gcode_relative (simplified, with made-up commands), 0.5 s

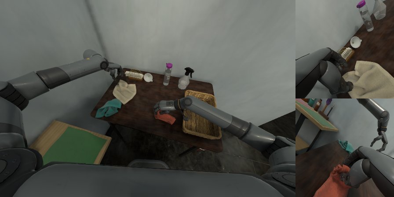R 457 -53 760, 4 37 -93, 10 92 37, 6, tips 17 38 121, 25 60 124, 6 61 124, -13 57 121. L 675 246 878, -1 -1 -100, -85 53 0, 41, tips 17 -18 124, 26 -76 125, 6 -76 125, -15 -76 121. Base. Head 3 53. Camera 125 3 1357, 60 3 -80, 5 -100 0

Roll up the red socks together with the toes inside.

T1 G91 G1 X-2.4 Y-9.2 Z-0.9 A-3.8 B0.4 C-1.4 S3.7
T1 M100 (thumb) -0.5 -6.6 2.2
T1 M100 (index) -0.1 3.0 1.1
T1 M100 (middle) 0.0 1.3 0.8
T1 M100 (ring) 0.1 2.2 0.0
T2 G91 G1 X0.0 Y0.0 Z0.0 A0.0 B0.0 C0.0 S41.7
